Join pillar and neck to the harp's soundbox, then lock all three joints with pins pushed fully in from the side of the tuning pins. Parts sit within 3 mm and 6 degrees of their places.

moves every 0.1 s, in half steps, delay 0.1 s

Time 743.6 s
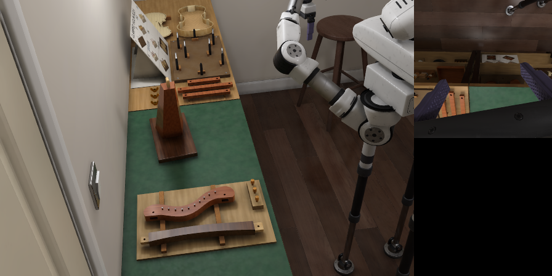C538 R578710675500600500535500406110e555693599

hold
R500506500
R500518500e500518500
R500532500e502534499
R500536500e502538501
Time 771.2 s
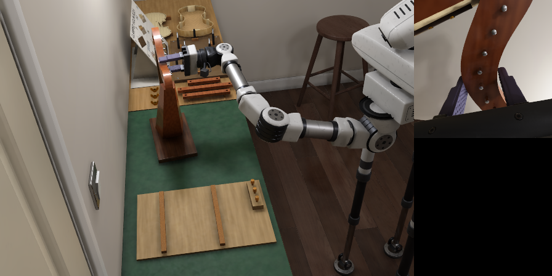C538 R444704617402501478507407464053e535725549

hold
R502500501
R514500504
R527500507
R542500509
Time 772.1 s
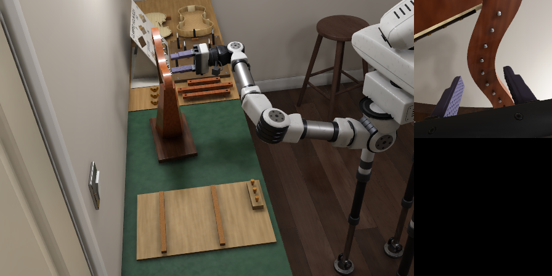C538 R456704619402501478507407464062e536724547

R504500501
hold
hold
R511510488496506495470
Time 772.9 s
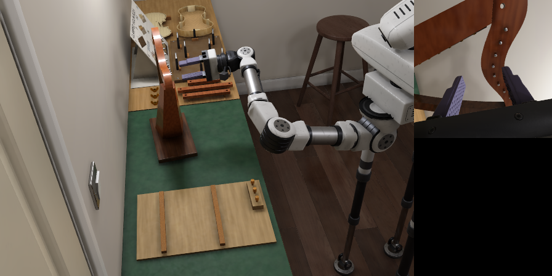C538 R465712611401515495487404477043e540726529

R560560433470546461500e558520371
R562560432469548459500e566516383
R562560432469548459500e567518399
R560558428469548459500
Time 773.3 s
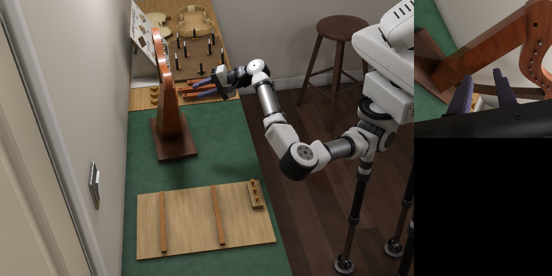C538 R477723599410540519460409505032e550729509

R562560426469548459500
R562560426469548459500
R563560423467546459500
R563558423467548459500
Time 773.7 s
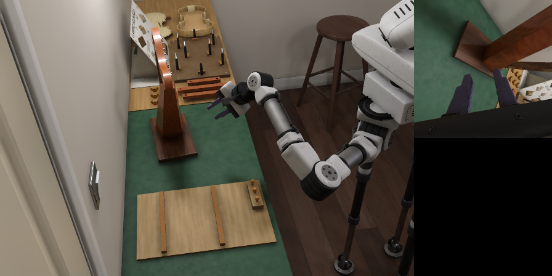C538 R490736583436570533443429541032e563733492

R563560421469548457500
R562560420469548457500
R561562418469548459500e519502486
R560564418467548459500e521482488
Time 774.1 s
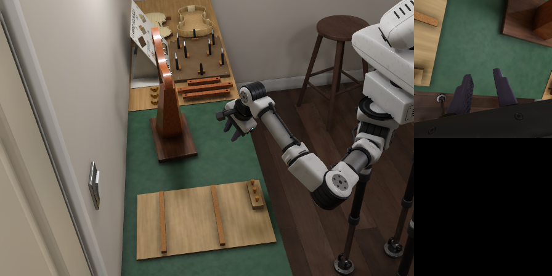C538 R506751564477593529449463578032e571737486

R558564419467546459500e528450490
R554564422470544461500e533430492
R548560428473538464500e527426500
R533548449481526476500e518444505
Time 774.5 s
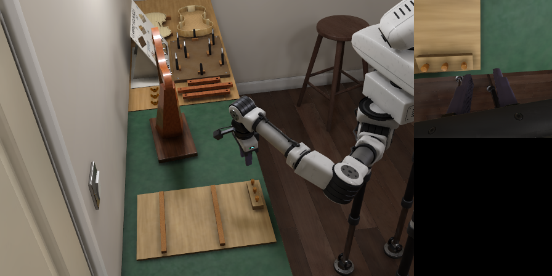C538 R516763549508599512469491595032e576729484

R517536472490512488500e509478502
R507528488496504495500e502500499
R503522497498502499500
R500512500
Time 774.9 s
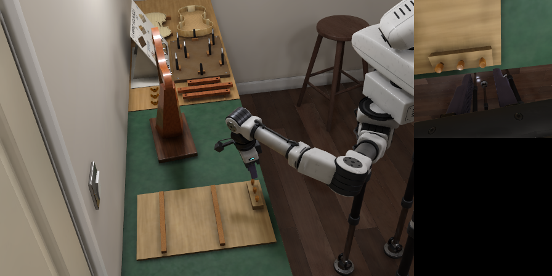C538 R520771543517598504478500598032e578722484

hold
hold
hold
R499512502
R499524502
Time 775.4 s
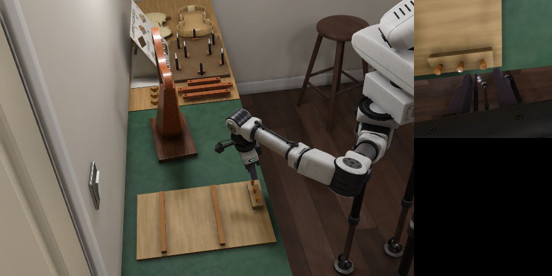C538 R520772543517598503478500598032e578723484

R498530501
R500530500500498500500
R500526500e499508498
R500520500e501504498
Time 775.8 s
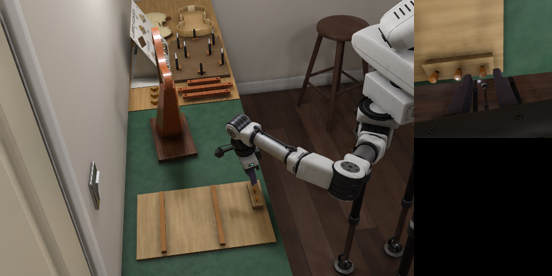C538 R519778544517598503478500597032e578726483

R500512500
hold
hold
R500498500500500500468
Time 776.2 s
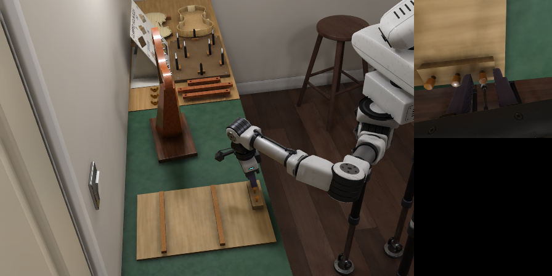C538 R519780544517598504477500597032e578727483

hold
hold
hold
hold
hold
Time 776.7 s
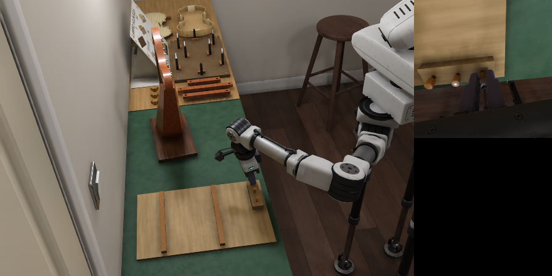C538 R519780544517598504477500597011e578727483

R500498500
R500486500
R500472500
R500460500
R500452500e504474505
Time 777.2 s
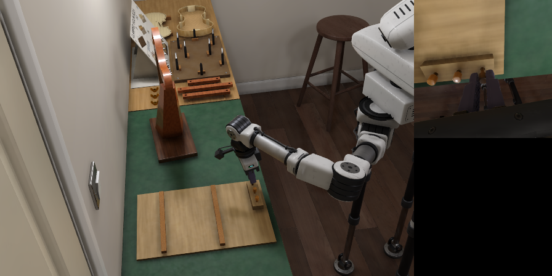C538 R519777544517599504477500597011e578726483

R500452500e502472508
R500460500e502478506
R500478500
hold
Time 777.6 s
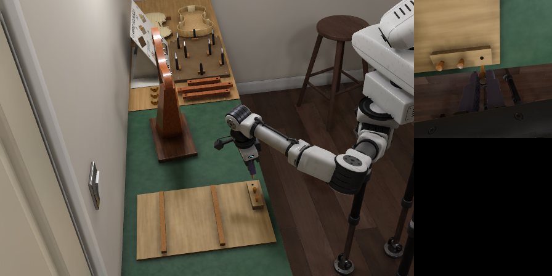C538 R519767544517599504477500597011e578721485

hold
hold
R492490517499500502500
R485478534498500507500
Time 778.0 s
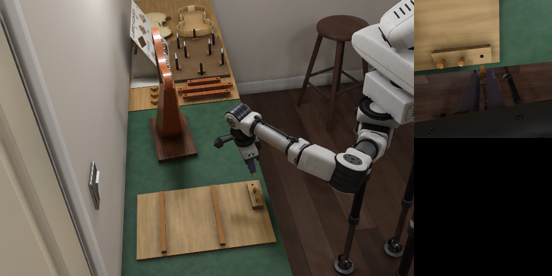C538 R519766544517598504477500597011e578720485

R473464556497500518500e475470528
R462454571495500526500e473458537
R459448581492502536500e473452543
R456446584491502542500e467468543
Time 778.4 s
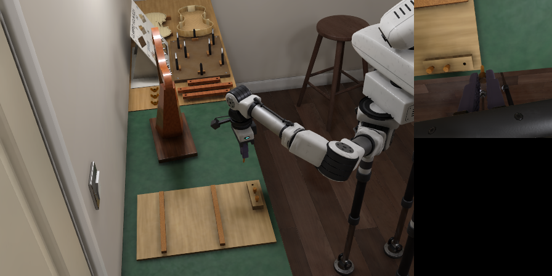C538 R513758557502600500477501597011e573714491

R454444584491500546500e458486543
R453444582491500546500e451498547
R453444582491502546500e455490553
R454442584491502546500e453490560
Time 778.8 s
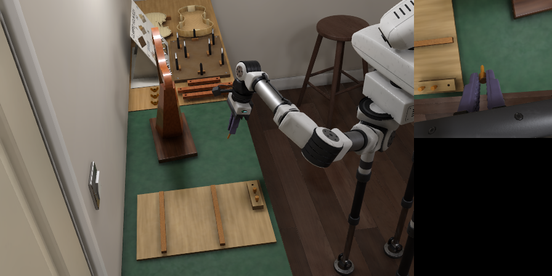C538 R503746575469595493478500597011e564710501

R456440584491500546500e457484567
R456442584491500546500e456490571
R454440584491502546500e461486574
R454438584491502546500e460492578
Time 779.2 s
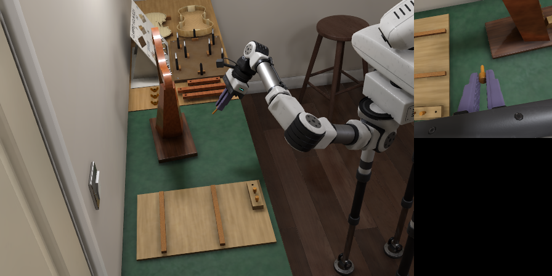C538 R493733594439578486478500598011e554707515

R456438584489500547500e467490580
R456440584491500546500e468498582
R455438582491502546500e474498583
R453438582489502547500e475506584
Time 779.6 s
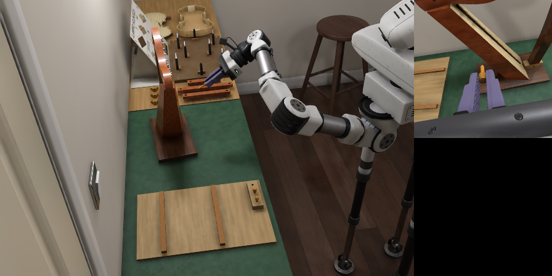C538 R482717614414548481478500598011e545705538

R453438582490500545500e475516586
R453440582491500540500e478522588
R451442581494502529500e480526589
R450444579497502518500e491516590
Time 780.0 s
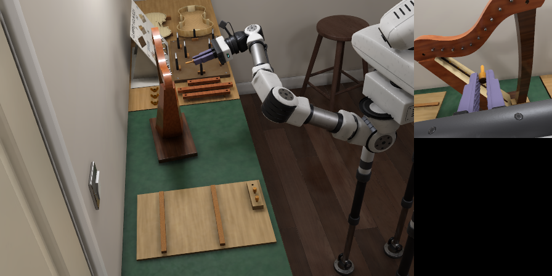C538 R471704632405521479478499598011e540709557

R448448578e499514596
R444452573e506514600
R446462557e512508584
R453472539
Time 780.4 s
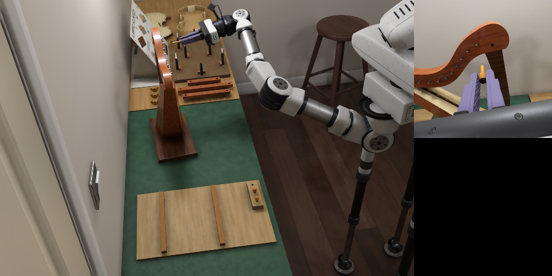C538 R461694646404519479478499598011e541711574

R468484518
R478494504
R482500497
R486502496
